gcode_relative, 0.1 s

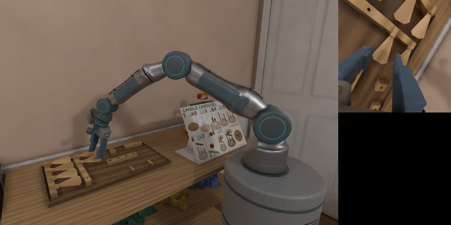R 588 547 80, 25 31 -92, 89 31 34, 52. Base. Camera -388 686 507, 83 -49 -25, -51 -86 0

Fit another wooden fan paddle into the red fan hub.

G91 G1 X-0.7 Y-1.5 Z-10.7
